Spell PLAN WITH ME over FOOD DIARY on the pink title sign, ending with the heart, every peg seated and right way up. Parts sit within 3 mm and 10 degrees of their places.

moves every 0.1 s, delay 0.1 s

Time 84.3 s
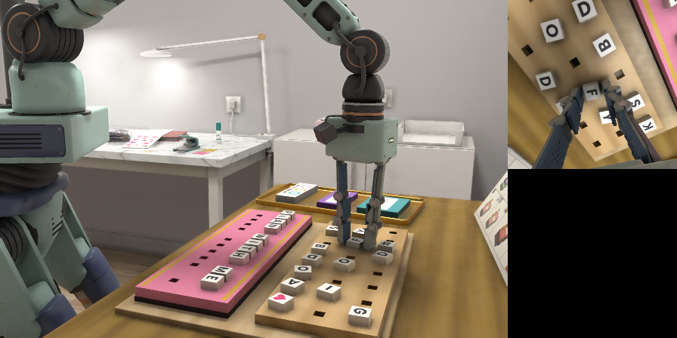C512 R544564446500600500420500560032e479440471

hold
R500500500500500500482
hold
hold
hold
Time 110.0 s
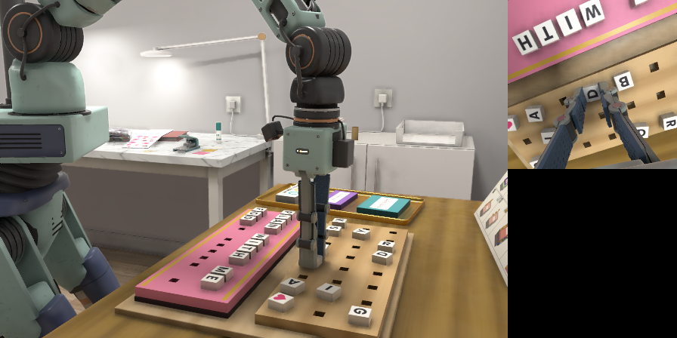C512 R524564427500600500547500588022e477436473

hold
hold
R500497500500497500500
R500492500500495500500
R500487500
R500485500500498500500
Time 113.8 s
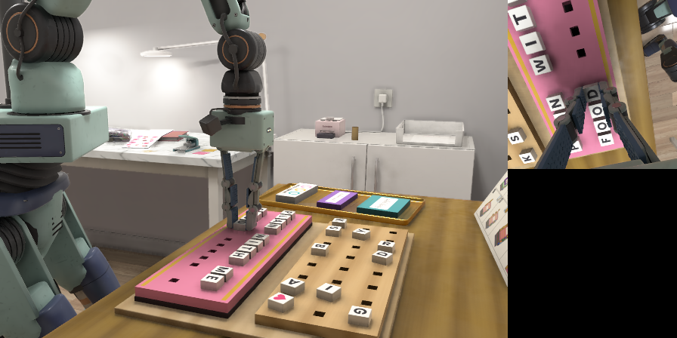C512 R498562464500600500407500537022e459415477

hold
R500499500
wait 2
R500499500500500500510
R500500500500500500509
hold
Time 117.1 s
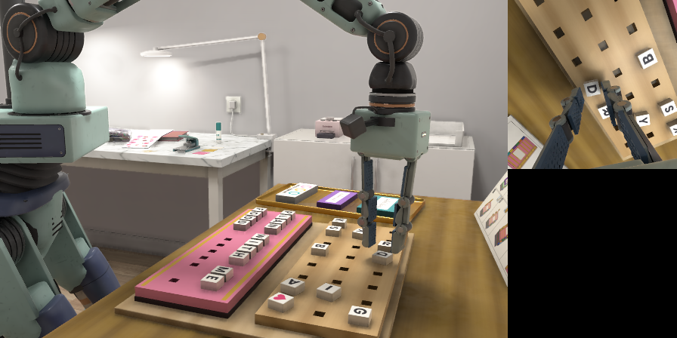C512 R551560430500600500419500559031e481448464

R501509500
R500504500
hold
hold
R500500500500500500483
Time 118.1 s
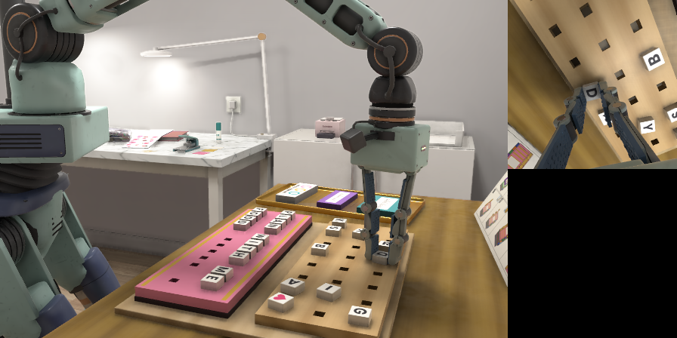C512 R551564430500600500419500559022e482451463

hold
hold
R500497500500495500500
R500492500500491500500
R500487500500494500500
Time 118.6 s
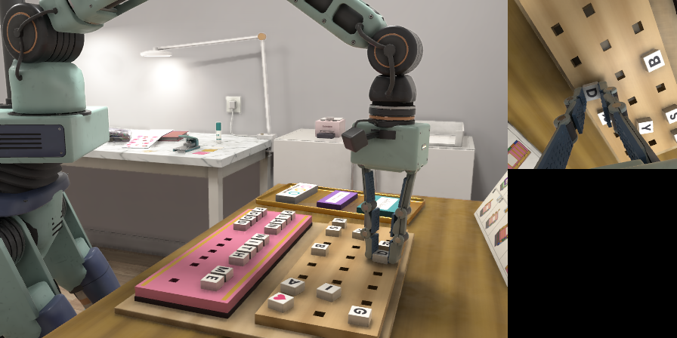C512 R551563430500600500416500555022e481450463

R499485500
R498485501500503500500
R495485502500508500500
R487488504500518500500
R481491506500528500500
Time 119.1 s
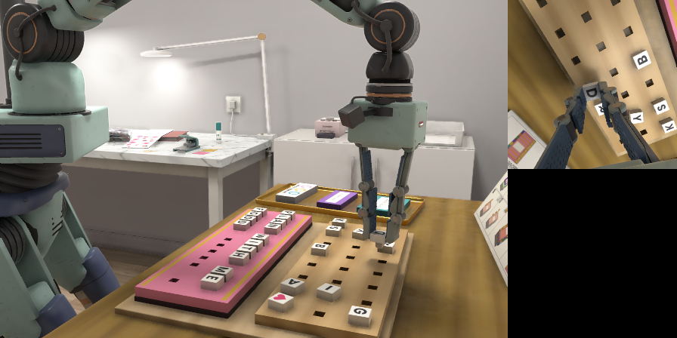C512 R549555431500600500420500560022e479445464

R475496509500536501500
R471499510500541501500
R470500510500543500500
R469500509500544500500e493481521
R470500509500544501500
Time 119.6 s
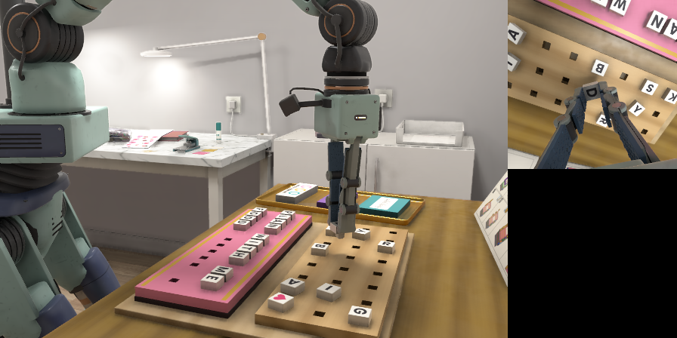C512 R534554436501600500481500598022e474432472

R470500510500545501500
R469500510500545501500
R469500511500545501500
R470500511500544501500
R470500510500544501500
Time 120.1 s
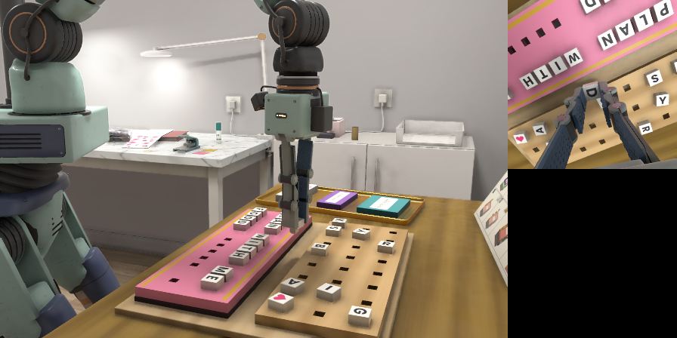C512 R518554442500600500562500579022e470423483

R469501510500544501500
R469501510500545500500
R470502510500545500500
R471503510500543501500
R475503509500537501500
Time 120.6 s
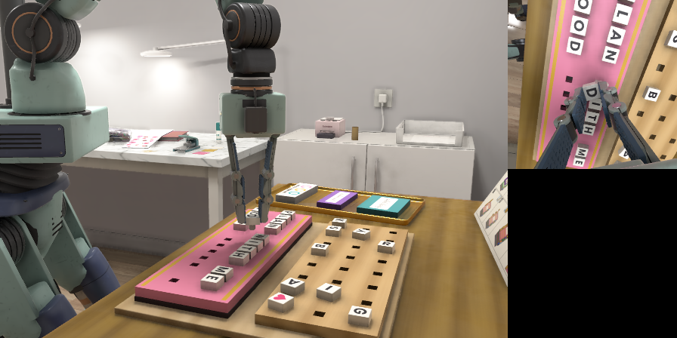C512 R501554447501600500600499506022e466418492

R479503507500531501500e499498513
R485503504500521501500e501500509
R492502503500511501500e501501505
R497501501500504500500e500500502
R499500500500501500500
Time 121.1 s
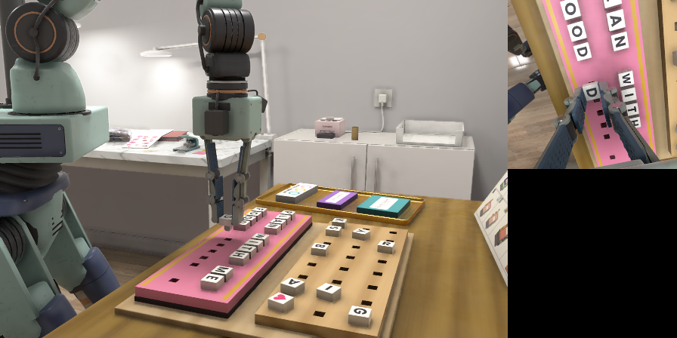C512 R492556450500600500593500464022e465417497

R500500500
hold
R501501500
R501505499
R501510498
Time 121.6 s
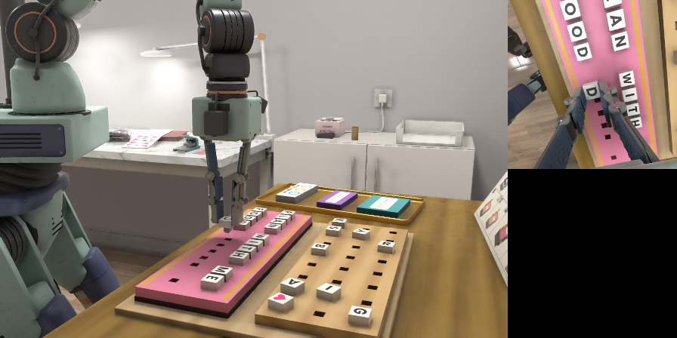C512 R492556450500600500593500464022e465417497

R500510499
R500509499
R500508500
R500510500
R500512500
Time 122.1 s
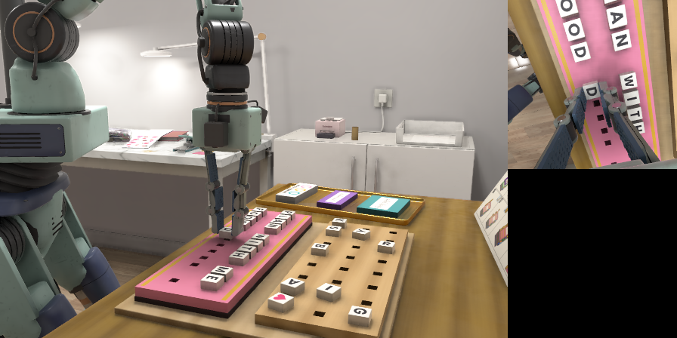C512 R492560449500600500593500464022e468419495

R500512500
R500511500
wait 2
R500513500
R501515500
R501517500
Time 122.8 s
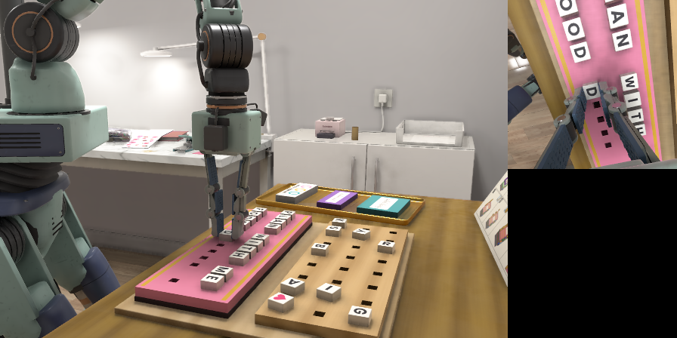C512 R492561449500600500593500464022e469420494

R501519500
hold
hold
hold
R501518500
R501520500
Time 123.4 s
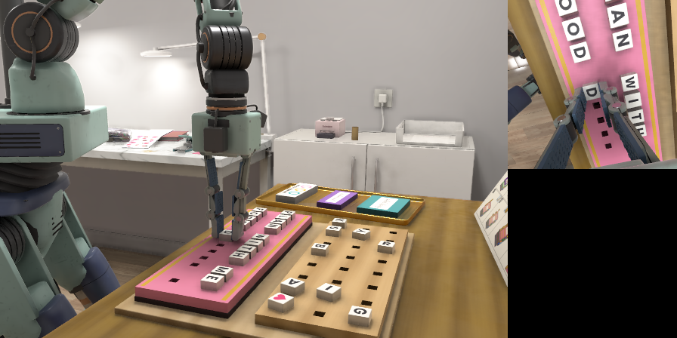C512 R492562449500600500593500464022e469420494

hold
hold
hold
R500509500
R500502500
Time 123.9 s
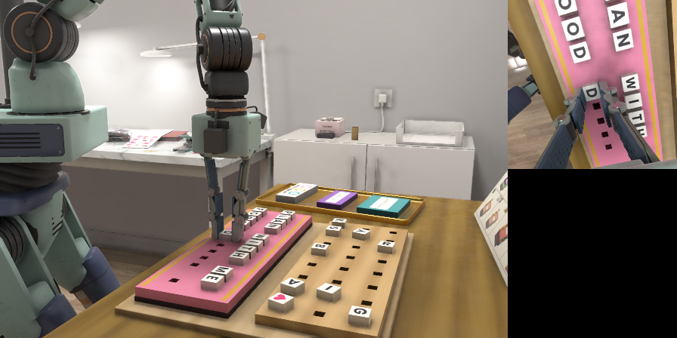C512 R492562449500600500593500464022e469421494

R500500500
hold
hold
R500500500500500500510
R500500500500500500509
hold
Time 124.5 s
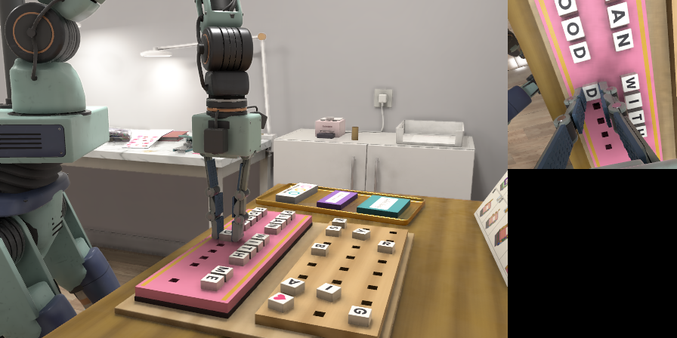C512 R492562449500600500593500464022e469420494

hold
hold
hold
R500495500
R501489500
R501487498500499500500
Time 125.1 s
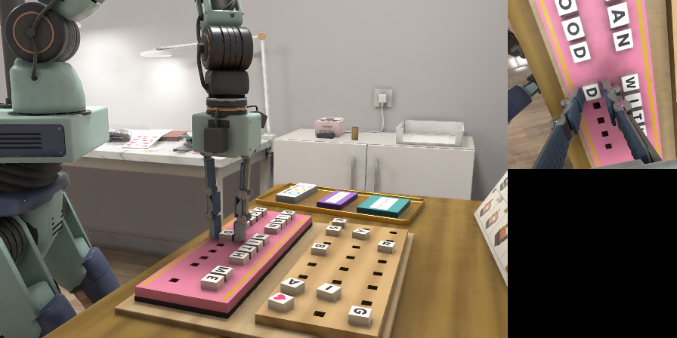C512 R492561449500600500593500464031e468420494

R503488494500496500500
R511491485500489500500
R518495475500481500500
R526498464500473500500
R531499456500466500500
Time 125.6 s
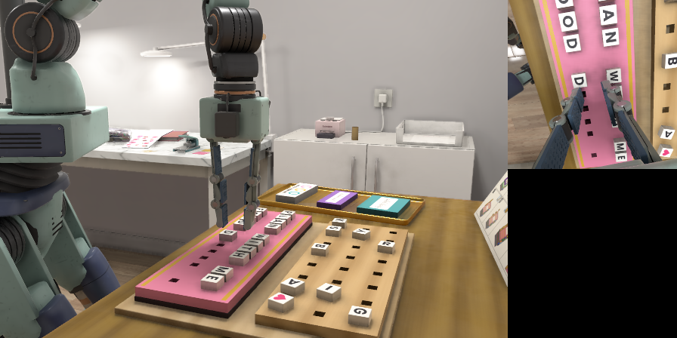C512 R497556443500600500598500479031e467419492

R533501452500463500500
R535503450500462499500
R535505450500462499500
R534505452500463499500
R530506458500468499500
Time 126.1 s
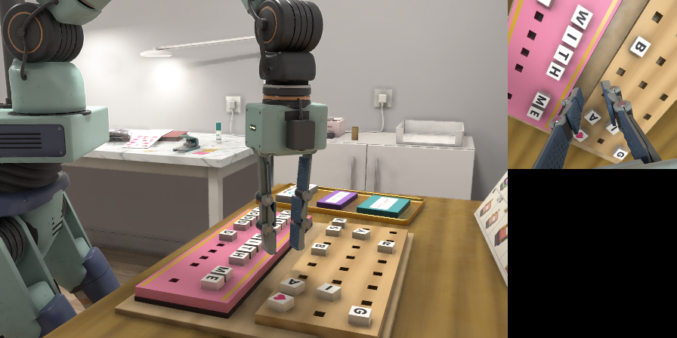C512 R515556417499600500588500547031e474432472

R525506465500474499500
R517504477499482499500
R510503487499490498500
R505501496500496498500
hold
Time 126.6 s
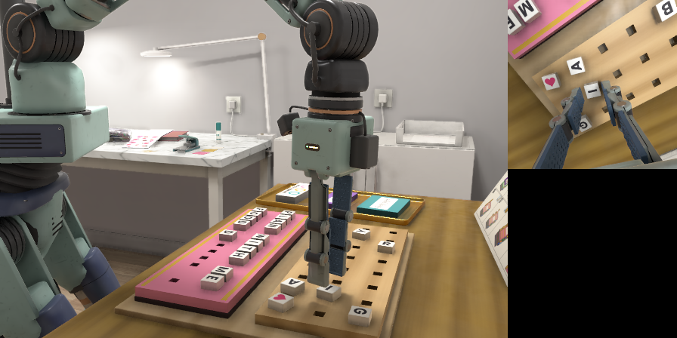C512 R526559401500600500561500580031e476445458

R500500500499500500500
hold
R500501500
R500506499
R500512499
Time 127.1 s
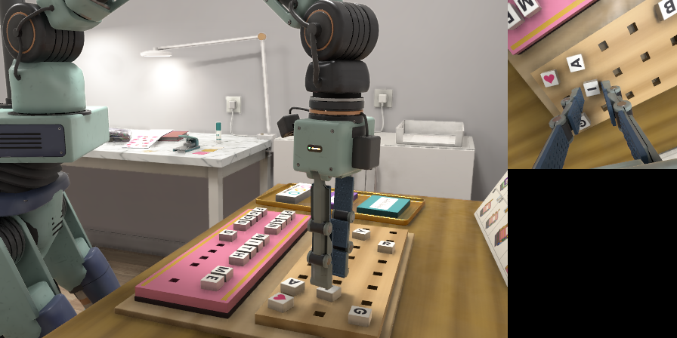C512 R527559401500600500560500580031e476445458

R501512500500499500500
R501509500
R500504500e502503502
Re502501503
hold
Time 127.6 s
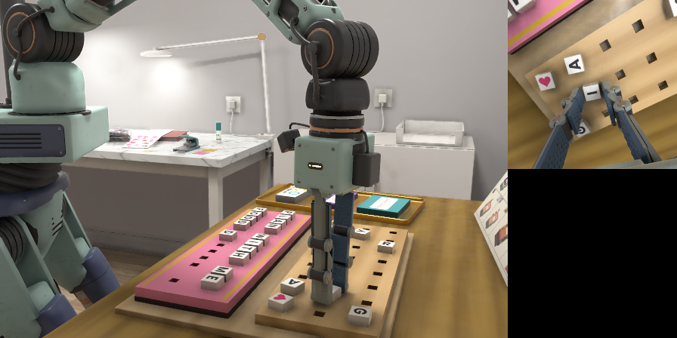C512 R527564400500600500559500581031e478448457

R500500500500500500483
hold
hold
hold
hold
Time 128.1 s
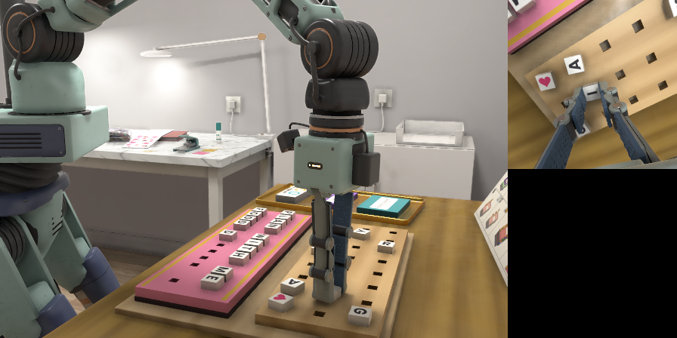C512 R527564400500600500559500581022e478448458

hold
hold
hold
R500497500500495500500
R500492500500491500500
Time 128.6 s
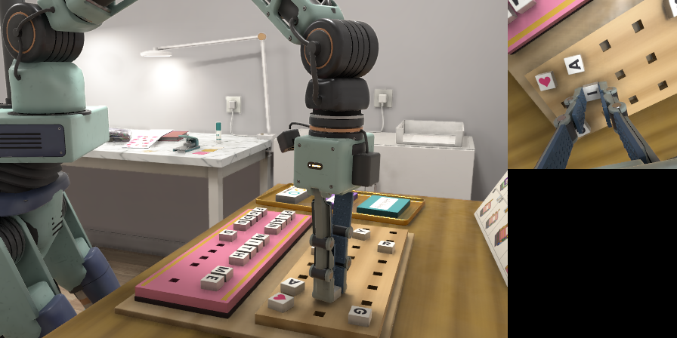C512 R527564400500600500559500581022e478448458

R500487500500493500500
R499485500500498500500
R497485503500503500500
R493485508500508500500
R485488517501516500500
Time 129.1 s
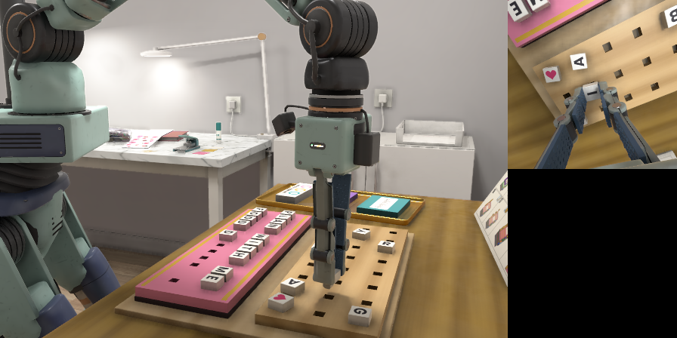C512 R526557401500600499553500585022e476443459

R478492526501524500500
R471497533500531501500
R467499539500536501500
R464500541500538501500
R464501540501538501500
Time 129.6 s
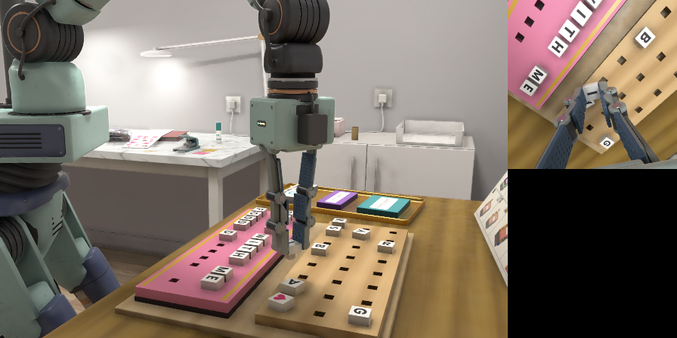C512 R513554416501600500587499549022e472429472

R464503541501539501500
R466503539500537501500e492485532
R469503536500533501500e493488529
R475503529501527501500
R483503518501518501500
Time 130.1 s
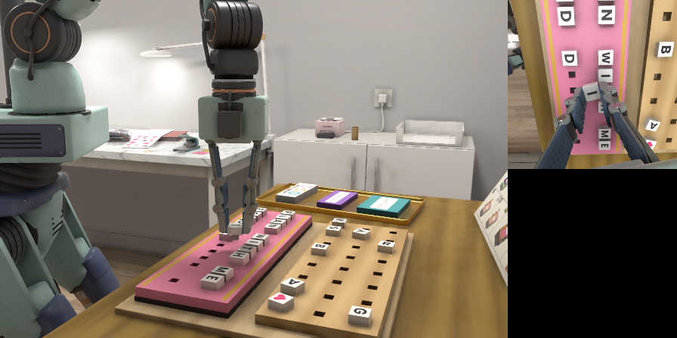C512 R495555438501600499598499482022e466418489

R491502510501510501500
R497501504
R499500501500501501500
R500500500
hold
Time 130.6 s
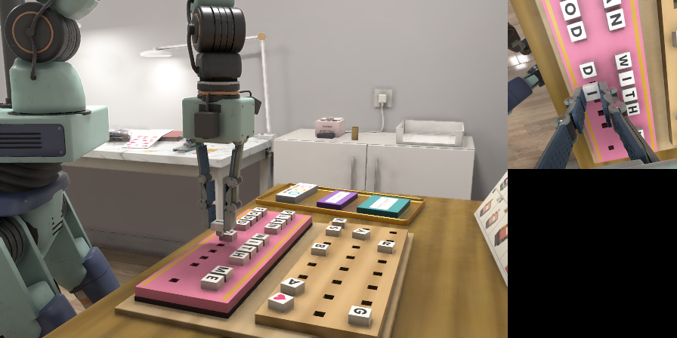C512 R490556443500600500593500463022e465417492

R500501500
R500506499
R501510499500500499500
R501510499
R500509499
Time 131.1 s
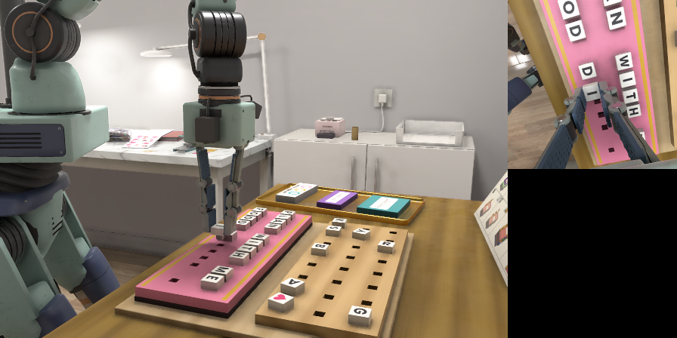C512 R490558443500600500593500463022e467418491

R500509500
R500509500
R500510500
R501513500
R501514500
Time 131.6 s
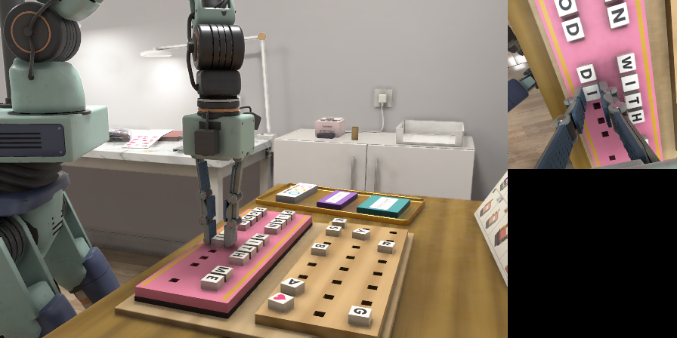C512 R490562443500600500593500463022e469420489

R501518500
R501519500
hold
hold
R501510500
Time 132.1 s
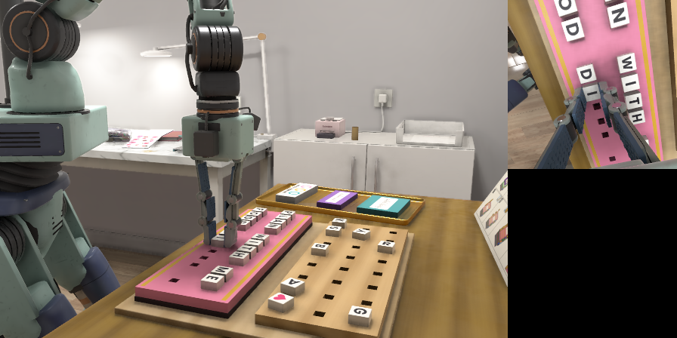C512 R490562443501600500593499463022e469421488

R501502500
R501500500
hold
hold
R501500500500500500510
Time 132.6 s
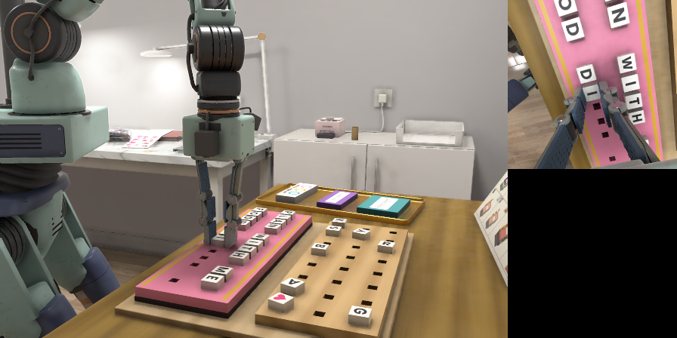C512 R490562443500600500593500463022e468421489

R501500500500499500509
hold
hold
hold
hold
R499495500
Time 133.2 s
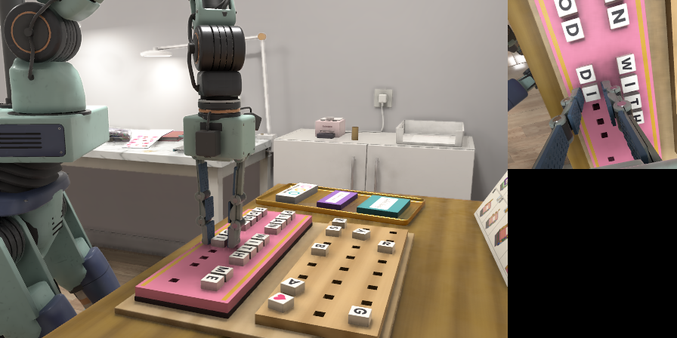C512 R490562443500600500593500464031e469420489

R500489500
R501487498500499500500
R504488494500495500500
R510491485500485500500
R517495475500475500500
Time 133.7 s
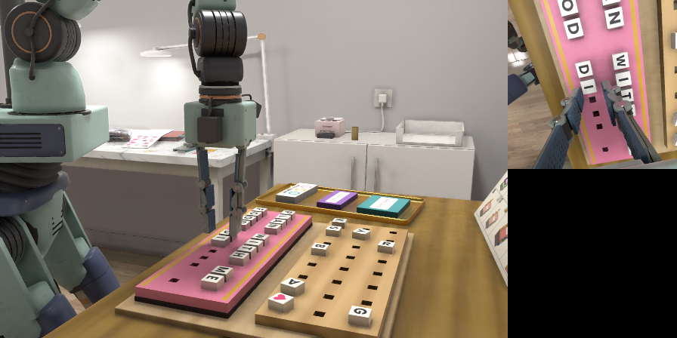C512 R491556441501600500595500470031e466418490

R525499464500465500500
R530501457500458500500
R533503452500453500500
R532505452500453499500
R529506456500457499500
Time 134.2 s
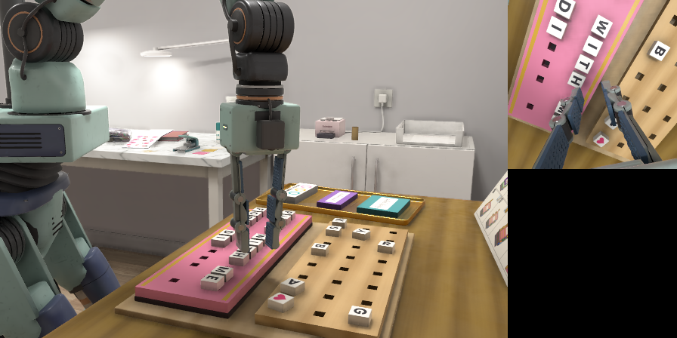C512 R504556422499600500594500534031e470426475

R525506464499465499500e506524473
R517505476499477499500e504517483
R509503488500487499500e502509490
R503501495
R501501499499499499500
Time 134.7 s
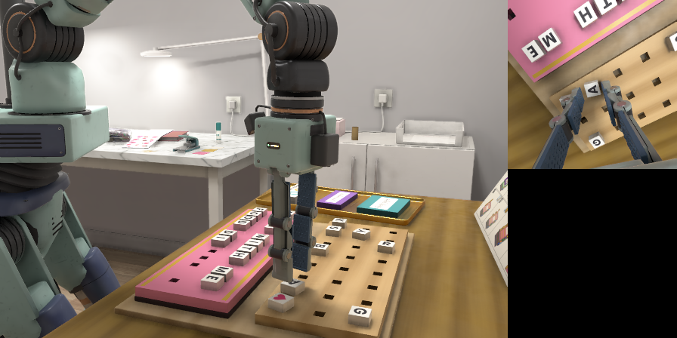C512 R515559405499600501560500580031e473437461

hold
hold
R501506500500499500500
R501512500
R500512500
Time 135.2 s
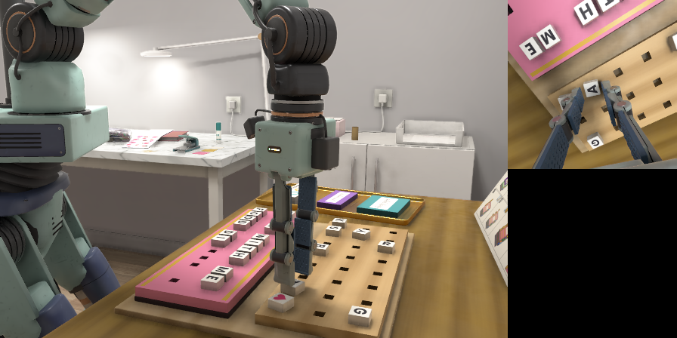C512 R516561405500600500559500581031e473437461

R500508500
R500504500
hold
hold
R500500500500500500483
hold
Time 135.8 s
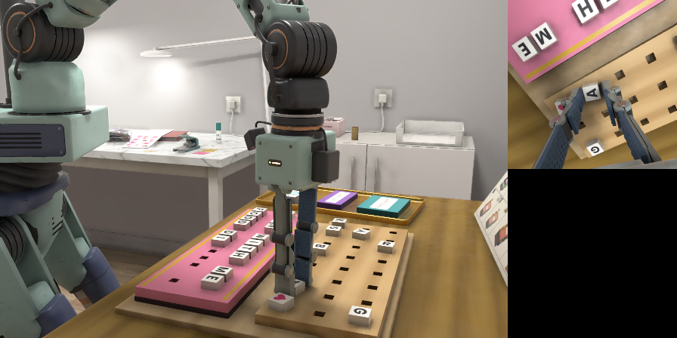C512 R516564405500600500559500581031e474439460

hold
hold
hold
hold
hold
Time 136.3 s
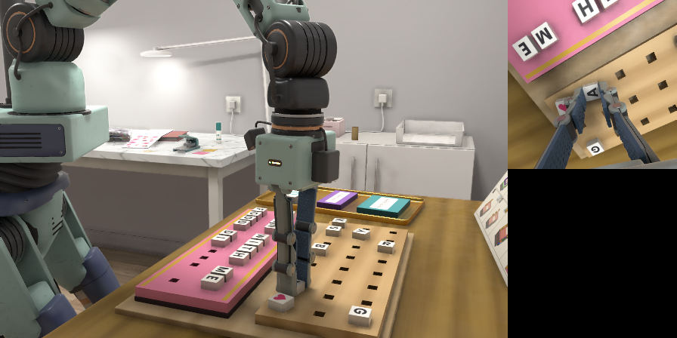C512 R516564405500600500559500581022e474439460

hold
R500497500500495500500
R500492500500490500500
R500487500
R499485500501497500500
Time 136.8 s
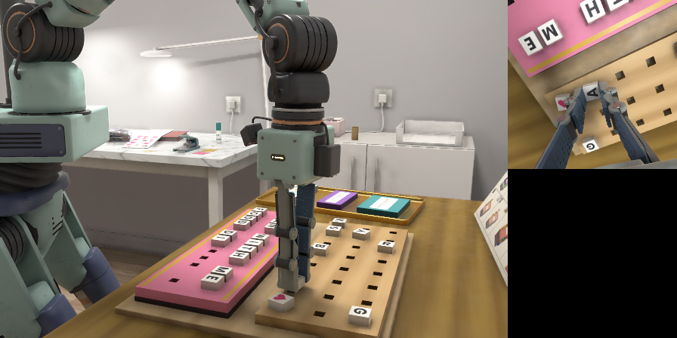C512 R516562405500600499552501585022e473438460

R498484502501496500500
R495485506500491500500
R489489513500481500500
R483493519500471500500
R477496524500462500500
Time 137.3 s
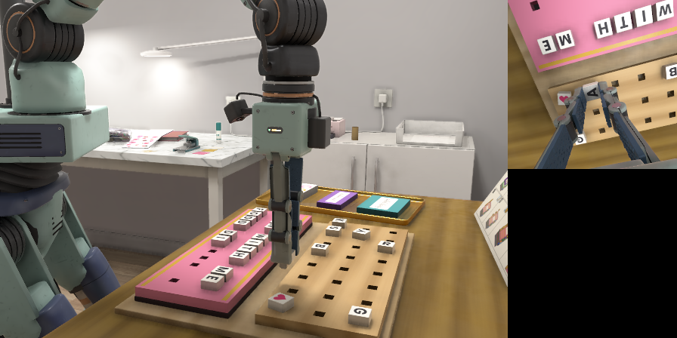C512 R512554409500600500532500595022e469431462

R474499528501455501500
R473500530501453501500
R473501531501453500500
R472502531501452500500
R473503529500453500500
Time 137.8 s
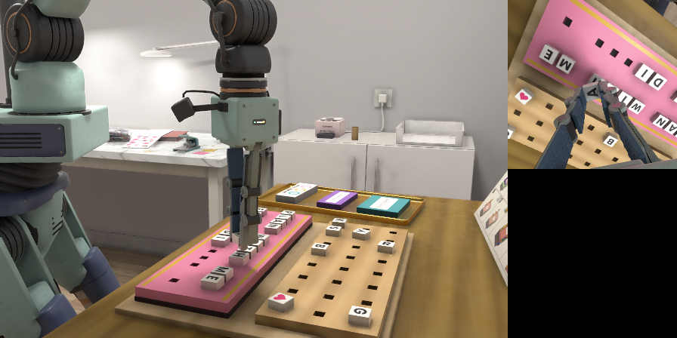C512 R498554425500600500449500586022e456418463

R476503526500458501500
R480503522501466501500
R487503515501477500500
R493502507501488500500
R497501503501495500500
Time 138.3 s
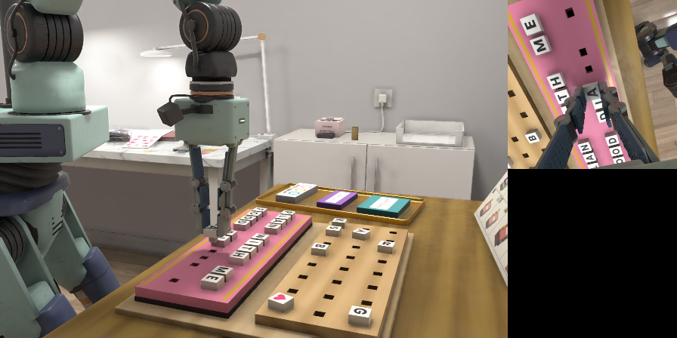C512 R487556436500600500408500539022e447412463

R500500501500499500500
hold
R500500500
hold
hold
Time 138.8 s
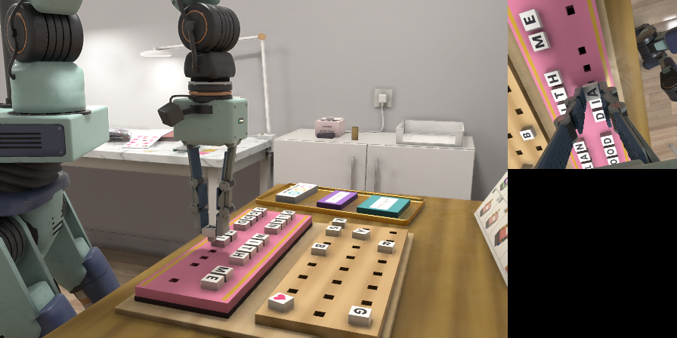C512 R487556437500600500407500537022e447412463

hold
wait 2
R500505500
R500510499
R501511499
R501509500
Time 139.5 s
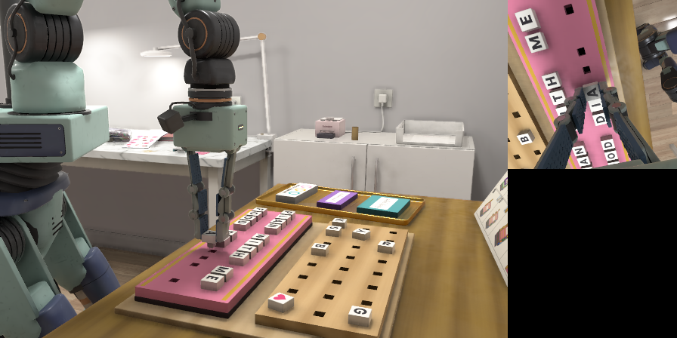C512 R487559437500600500407500537022e448413462

R500509500
R499510500
R499511500
R500513500
R500515500
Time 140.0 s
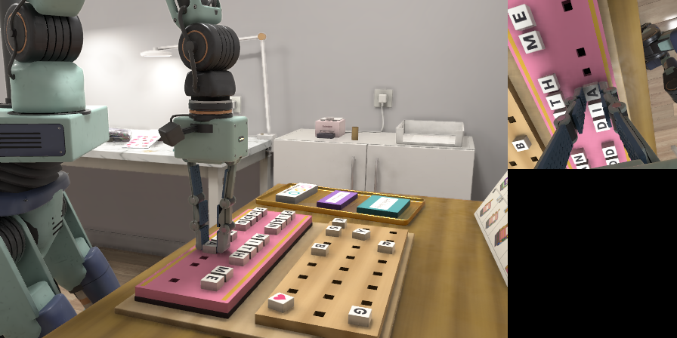C512 R487562437500600500407501537022e451415460

R500518500
R500519500
hold
hold
R500510500
R500502500
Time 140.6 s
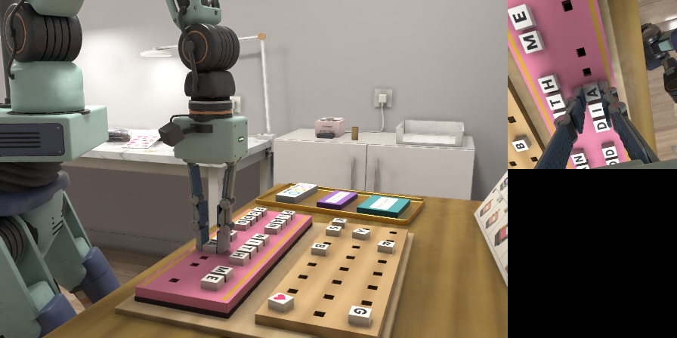C512 R487562437501600499407501537022e451416460

R499500500
hold
hold
R500500500500500501510
R500501500500500501509
hold
